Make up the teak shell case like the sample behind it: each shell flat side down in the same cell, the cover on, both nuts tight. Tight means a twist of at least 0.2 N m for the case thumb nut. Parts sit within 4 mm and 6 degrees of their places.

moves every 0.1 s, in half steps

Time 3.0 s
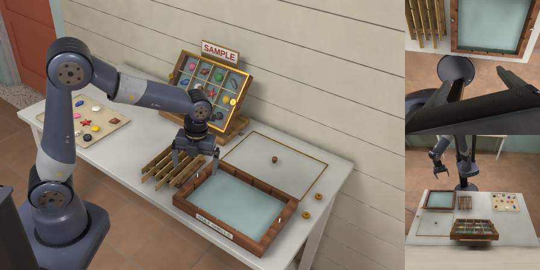C538 R499699463499600500597501475110e428601441

hold
R500494500
R500480500e500482500
R498464500e500464500
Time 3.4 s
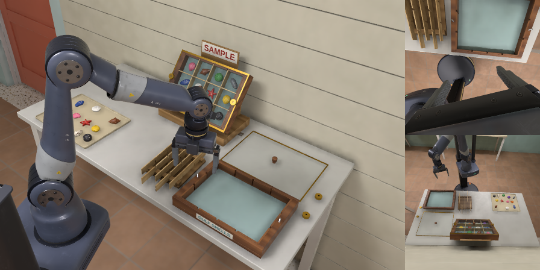C538 R500696463499600500597501475110e428599441

R498458500e500456500
R500466498e502460501
R500478498e502474500
R500492500
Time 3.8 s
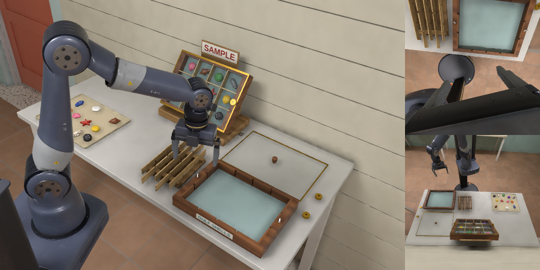C538 R499690463499600500597501475110e429591441

hold
hold
hold
B501500499
B506504493
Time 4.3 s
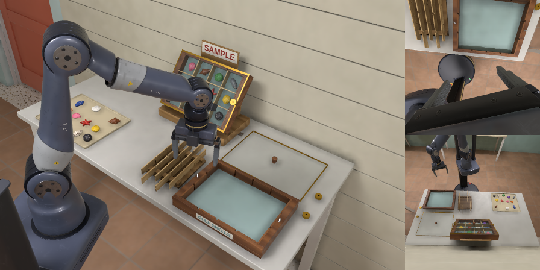C538 R500690463499600500597501475110e429591441

B516510480
B529516466
B540521455
B548525446
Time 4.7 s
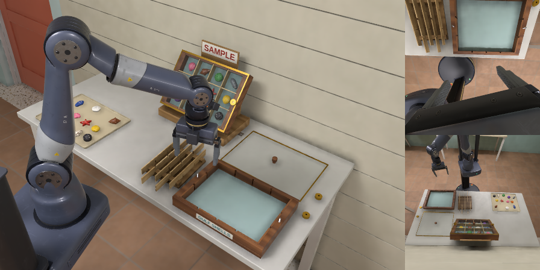C538 R500690466499600500594501466110e427591451

B552528439
B554529436
B553528438
B550526442
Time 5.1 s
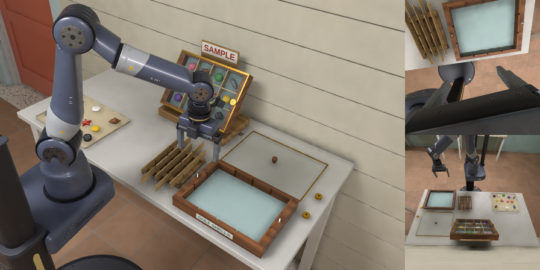C538 R502690472499600500586501450110e427591470

B543522450
B533517462
B521512475
B510506488
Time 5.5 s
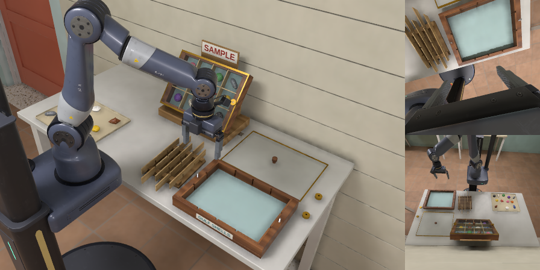C538 R504690476499600500580501440110e430591483

hold
hold
hold
hold
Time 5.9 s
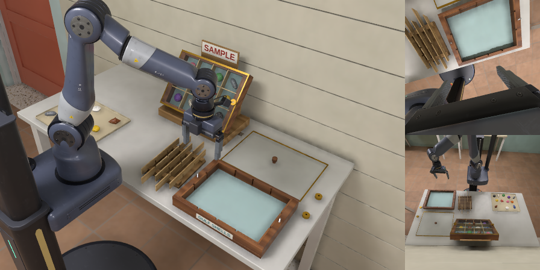C538 R504690476499600500579501439110e430591483

R493510512500500500460
R482524527500500500460
R470542546500498500460
R461554561500496500460
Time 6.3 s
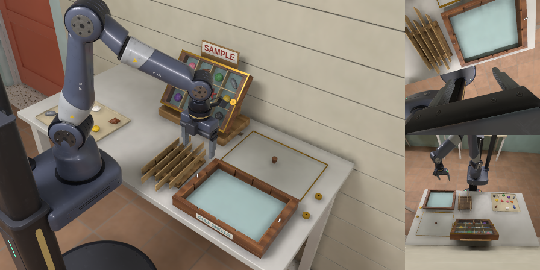C538 R500695481499600500580501440087e429591485

R456562571500498500460
R454564571502498500460
R456564571502498500460
R456564571500498500464
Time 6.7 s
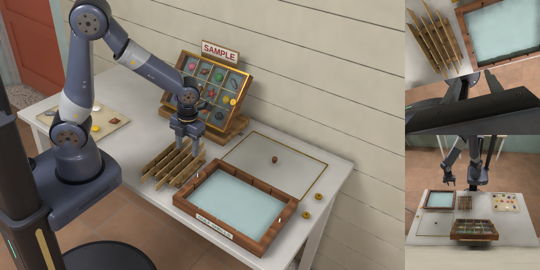C538 R491709496499600500581500441051e431592489

R456564571500496500500
R454564571
R454562571502498500500
R456562571502498500500
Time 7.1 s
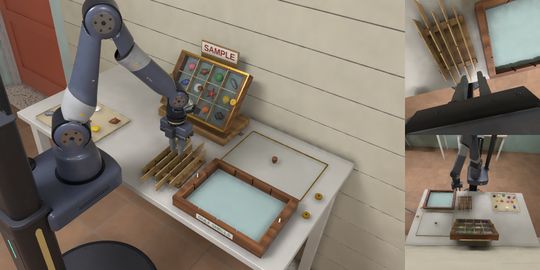C538 R481723512500600499582500443024e436594497

R456564571502496500500
R455564569
R460558563502498500500
R466548554
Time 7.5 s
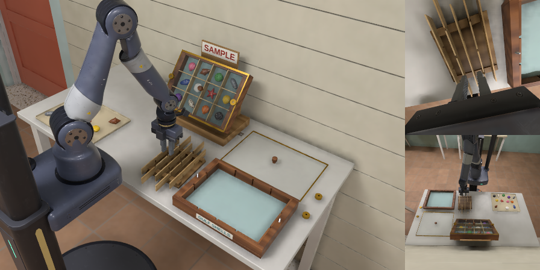C538 R472736526500600499583500445024e443600510

R476532537
R487518522
R496506509
R498502500500498500500
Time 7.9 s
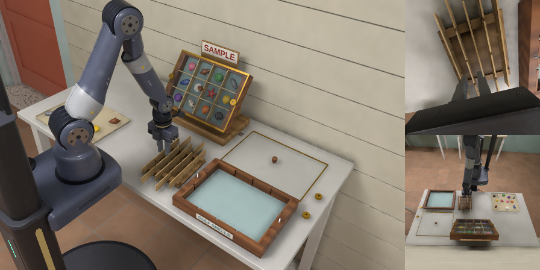C538 R468741532500600500583500445024e445603515

R500500498
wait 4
R500498498
hold
hold
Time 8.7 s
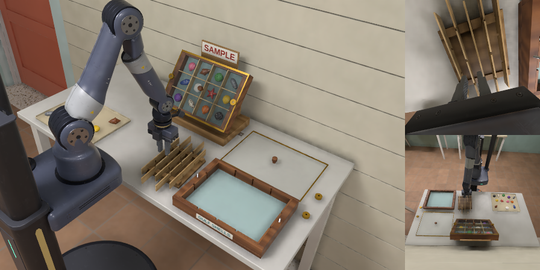C538 R468741532500600500584500445024e445603515

hold
R505514513
R511530526
R512548534500502502500
R512558532502502501492
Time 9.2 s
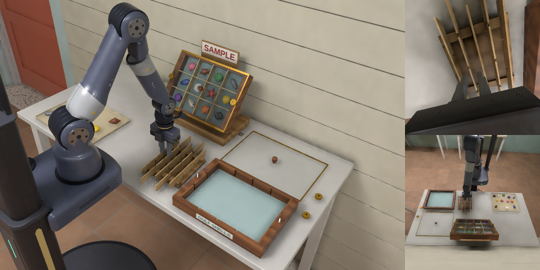C538 R470747536500600499583500445024e449608521

R507556521
R503542505
R500522500
hold
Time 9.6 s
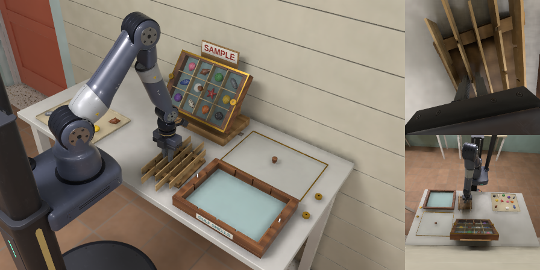C538 R471756539499600500583501445016e455616526

R500500498
R500500498500500500484
hold
hold
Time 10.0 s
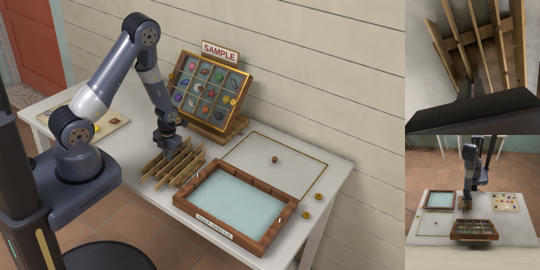C538 R471757539499600500583501445005e455616527

R500498498
hold
hold
R500480498
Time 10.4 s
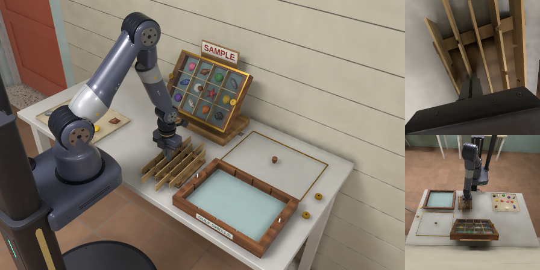C538 R471756539499600500583501445003e455616526

R500458498
R503430497500498498500
R510416491500492500500
R528430479500482500500
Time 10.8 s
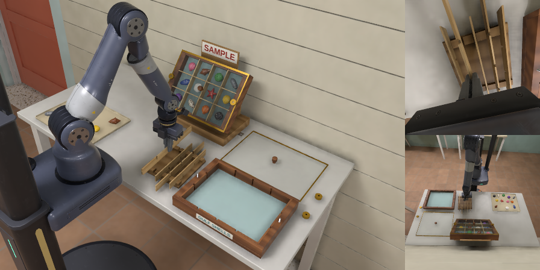C538 R473741538500600501586500448003e447606519

R546458468500474500500
R556482459498466500500
R559494457498464500500
R561498456500462498500
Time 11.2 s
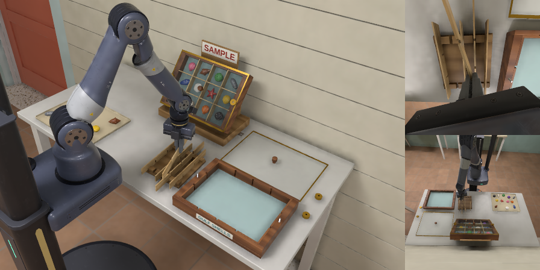C538 R485738530499600500596501471003e449604512

R563500456500462498500
R561500456500462498500
R561498456500462498500
R559498457500462500500
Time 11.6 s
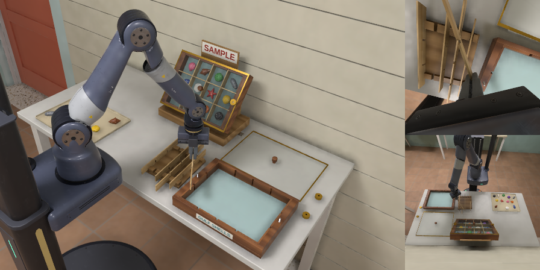C538 R499738520500600500600500500003e456607506

R561500456500462500500
R561500456500462498500
R561498456500462498500
R561498456500462498500
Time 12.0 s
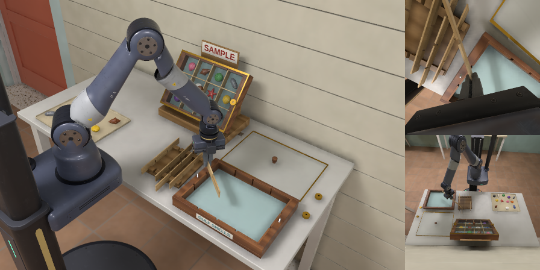C538 R512738511499600501596500528003e462611500

R561500456498462499500
R559500457498464499500
R559498457500464500500
R559498457500462500500
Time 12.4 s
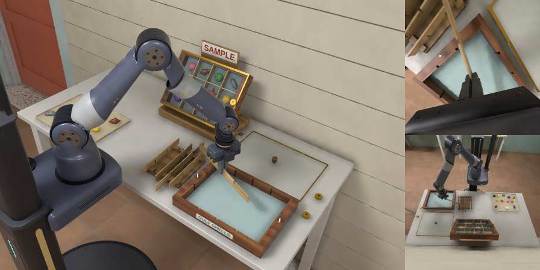C538 R525738501499600500584500554003e469616495

R560498458500462498500
R560498458500462498500
R560500458500464498500
R549512463500470500500
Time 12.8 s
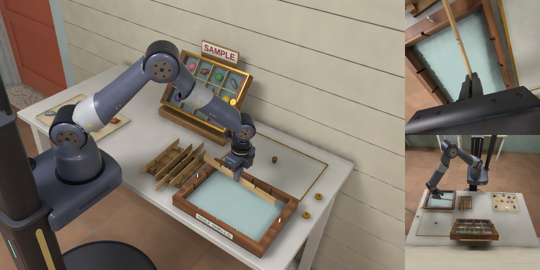C538 R539738493500600500566500575003e475622490

R536524472500476500500
R521528485500486498500
R507526494
R500516500
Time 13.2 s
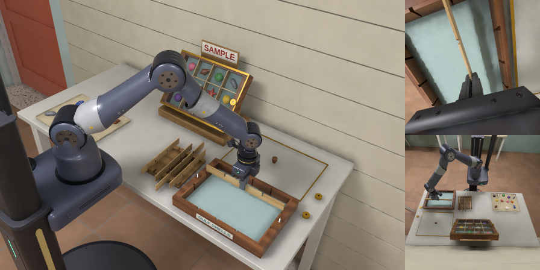C538 R542744490500600500559500580003e479628488

R498504500
hold
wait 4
R496498501
hold
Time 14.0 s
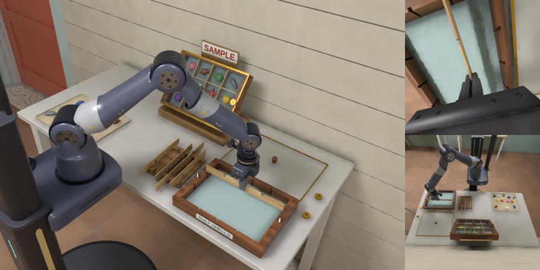C538 R542744490500600500560500580003e479629488

hold
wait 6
R499506502503500503500
R497514505503500505500
R497516503
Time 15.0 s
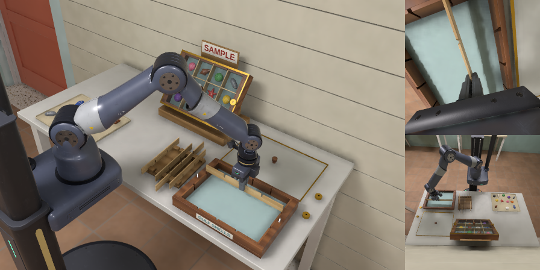C538 R542746490498600502560500580003e481630488

R499510502
R500506500
R500504498
R500506498500500498500
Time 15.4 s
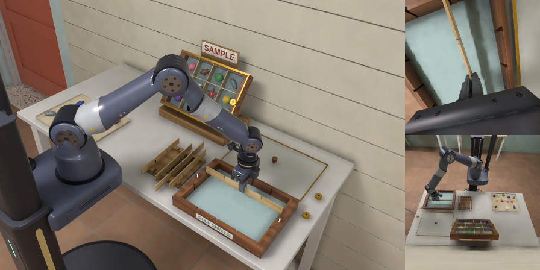C538 R542748490498600502560500580003e481632488

R498510500497500497500
R498518500
R498524500
R498526500
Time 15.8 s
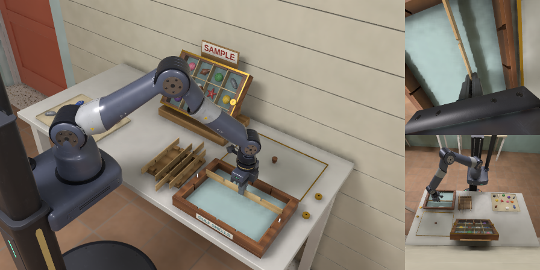C538 R542752491499600500560500580003e482634489

R498522500500500498500
R498516499
R498508499
hold
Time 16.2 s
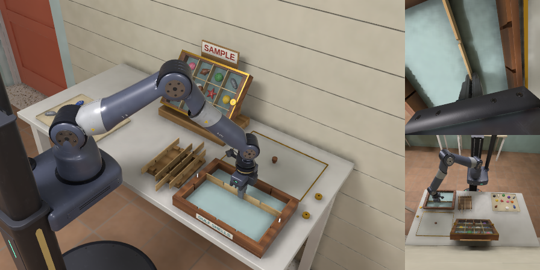C538 R542756491500600500560500580003e484636489

hold
hold
R498498499500500500513
hold
hold
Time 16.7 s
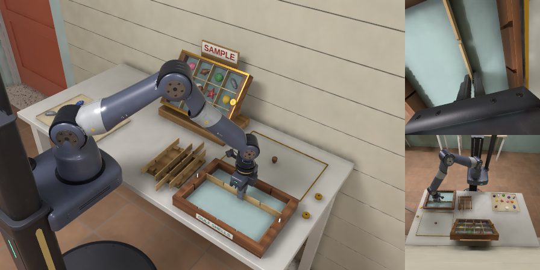C538 R542756490499600500560500580014e484636489

hold
R498488500
R498470500
R495450503500504500500
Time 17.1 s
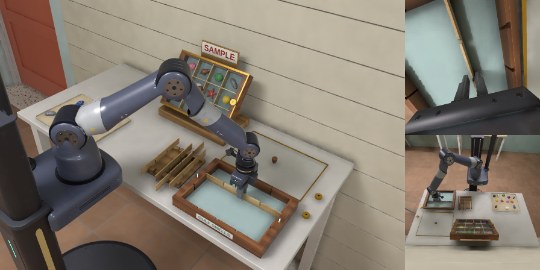C538 R542753490500600500560500580016e483634489

R487436507500508500500
R472444513500518500508
R456470521500528500500
R447490526500536502500
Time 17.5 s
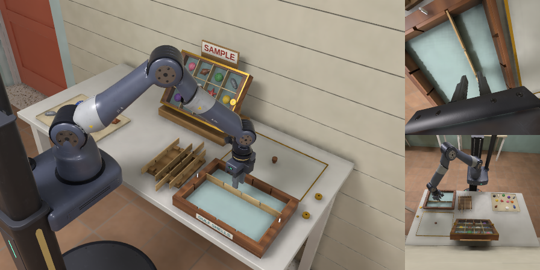C538 R537743493500600500570500572024e476624490

R445498526500538500500
R445500526500538500500
R443500528500538500500
R443500528500538502500
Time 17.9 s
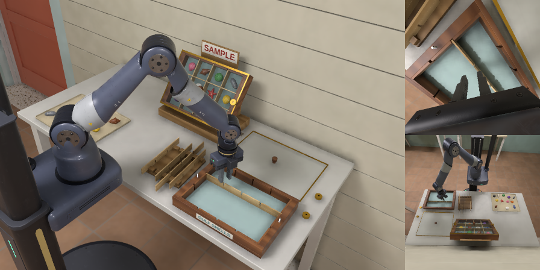C538 R525743499500600500587500549024e471618493

R443500528500538502500
R445500526500538500500
R445500526500538500500
R443500526500538500500
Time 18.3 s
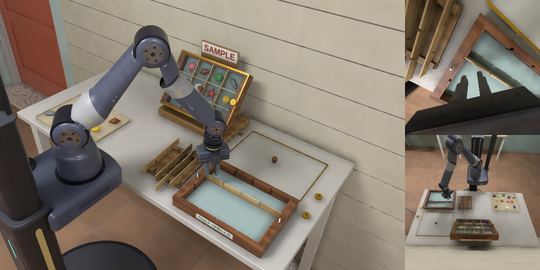C538 R513743505500600500598500522024e466614497

R443500528500538500500
R443500528500540500500
R445500526500540502500
R445500526502538501500
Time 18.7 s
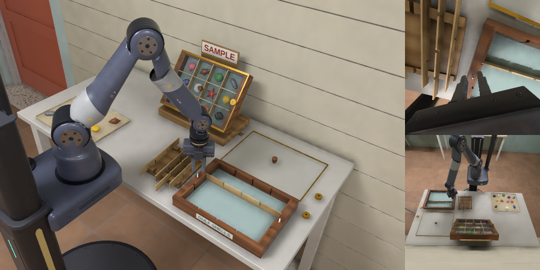C538 R501743511500600500600500492024e461610501

R445500526502538500500
R443500528500538500500
R443500528500538502500
R445502526500536502500
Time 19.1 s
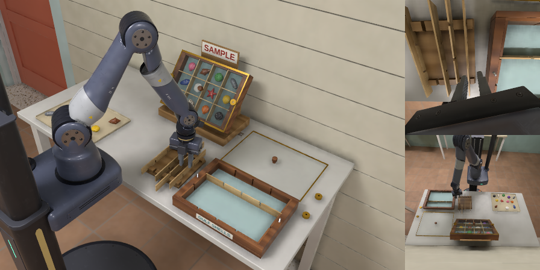C538 R489743517500600500593500464024e456607506

R450500523500534500500
R459500518500528500500
R474500513500518500500
R487500505500510502500
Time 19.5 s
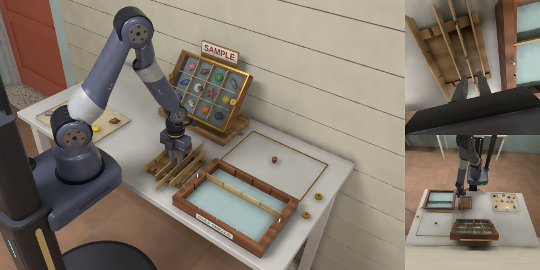C538 R480743521500600499584500446024e453606509

hold
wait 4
R500500500
hold
hold
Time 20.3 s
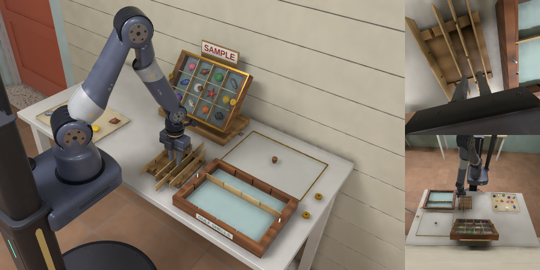C538 R480743522499600500583501445024e453606509

hold
R510508514
R520520530
R524538539500500498500
R524550539500500498492
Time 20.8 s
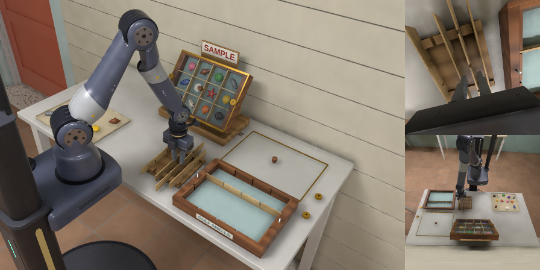C538 R483748527500600499583500445024e457610514

R516550525
R506540509
R500524500502500500500
hold
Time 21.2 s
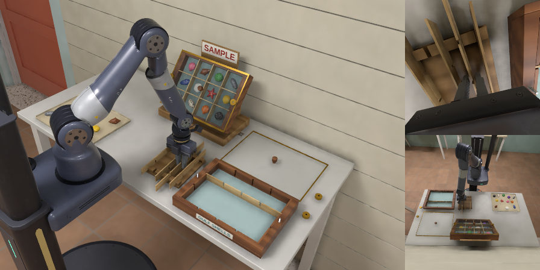C538 R486757530500600499583500445016e463618518

hold
R498498499500500500484
hold
hold
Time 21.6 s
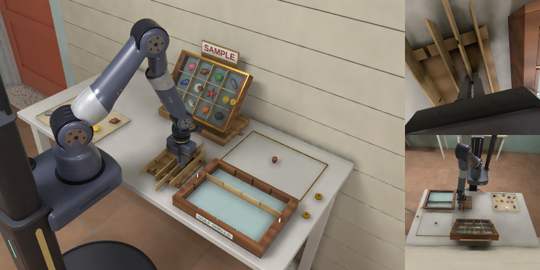C538 R485757530500600500583500445004e463618518

hold
hold
hold
R500480498
R500458498
